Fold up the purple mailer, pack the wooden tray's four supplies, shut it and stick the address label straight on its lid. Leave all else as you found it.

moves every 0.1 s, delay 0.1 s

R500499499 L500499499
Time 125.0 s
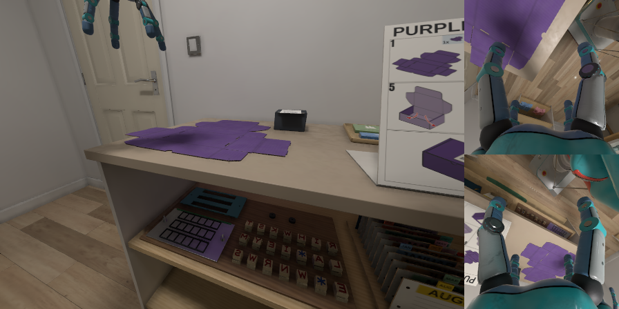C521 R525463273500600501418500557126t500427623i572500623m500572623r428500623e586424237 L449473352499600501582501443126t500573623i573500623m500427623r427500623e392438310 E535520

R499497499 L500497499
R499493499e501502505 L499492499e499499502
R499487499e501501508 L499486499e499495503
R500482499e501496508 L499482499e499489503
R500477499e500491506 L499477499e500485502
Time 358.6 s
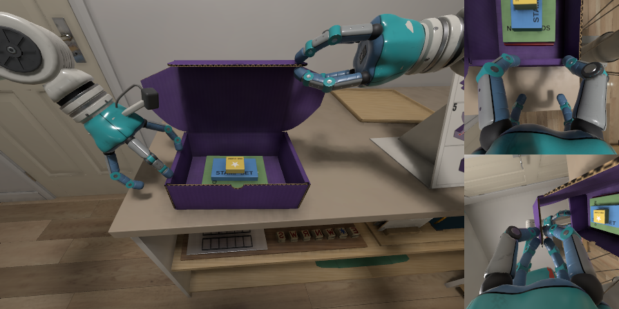C542 R527516319405519525490556418018t500485622i515500622m500516623r485500622e616528248 L467557307547588502563468429086t500549623i550500623m500450623r451500623e380500269 E500541

Rt500497501i503500501
Rt500501500
Rt500502500
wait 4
R500500502
Lt500492501
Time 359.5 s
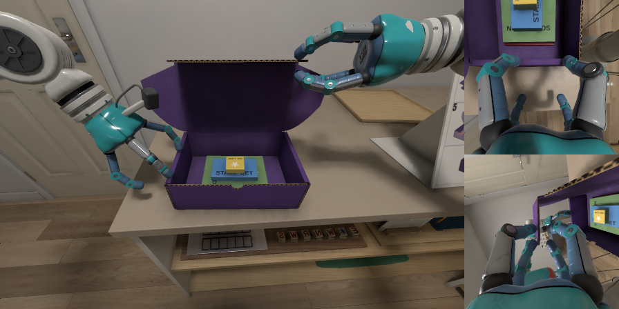C542 R528516319405520525490556418027t500480623i520500623m500520623r481500623e616528248 L467557307547588502563468429086t500549623i550500623m500450623r451500623e380500269 E500541

hold
Lt500492500
hold
R501499500t500496500i504500500m500505501r495500500
R508495499498500500500t500494500i506500500m500507501r493500500 L499509498
R516492497495500501500m500506500 L499508498
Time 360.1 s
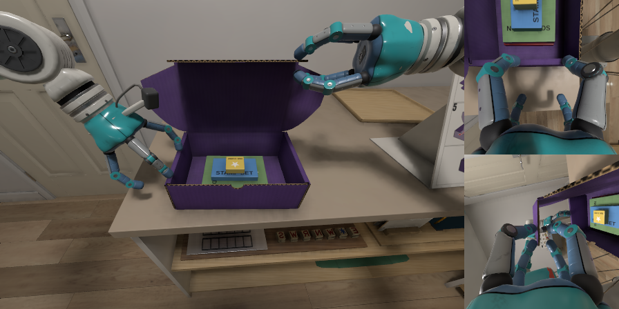C542 R528516319405520524490556418030t500478623i522500623m500522623r479500623e617527248 L467557307547588501563468429086t500549623i550500623m500450623r451500623e380500269 E500541

R520490496494501501500 L499500499t500493500
R521492496495500500500 L499492499i489500501
R530500495500496495500 L500484499
R539511492504492490500 L499479500498498501500t500494500i493500500m500504500r504500500
R544517493506491488500 L493479501493491498500t500489500i492500499m500512500r512500500
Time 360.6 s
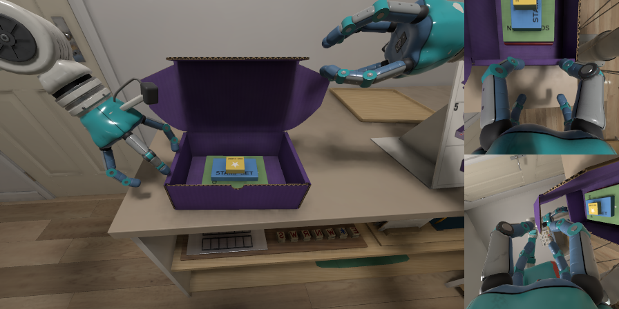C542 R539513317405523522493551414039t500474623i526500623m500526623r474500623e624523244 L466554306545590500564469429079t500543623i541500624m500450623r451500623e380498270 E500541

R542520499506490488500 L487482503486484494500t500488500i487500499r512500500
R531523513506490488500 L483485504483480492500t500488500m500512500r512500500
R520525527506490488500 L483485506482479491500t500494500i495500500m500512500r512500500
R506523537506490488500e482494540 L484484508482479491500t500498500i499500500
R495519538506491489500 L485484509482480492500t500490496i486500495m500513496r513500496
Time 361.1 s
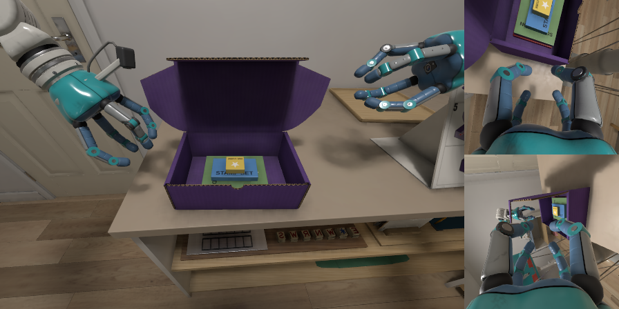C542 R558525321409542509519559422039t500474623i526500623m500527623r474500623e628517248 L460545308554584493575448459050t500528623i529500623m500465624r465500623e375495266 E500541

R493511524504494493500 L486485510483480492500t500499500i498500500m500503500r503500500
L488486512483479491500t500494498i492500498m500509497r508500498
L490487514482479492500t500488495i484500493m500520492r519500493
L491488515482480492500t500503501i504500501m500500501r500500501
L493489518483480492500i508500503
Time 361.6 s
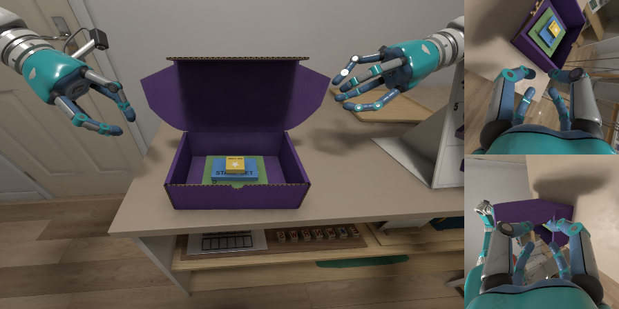C542 R556531332414550503533561428039t500474623i526500623m500527623r474500623e621515260 L453537315570571491572431509027t500520621i518500620m500480620r479500621e371494262 E500541

L495491519483479492500
L497491520483479491500
L498492520483480491500
L499494520483480492500
L501494519484481493500r499500500
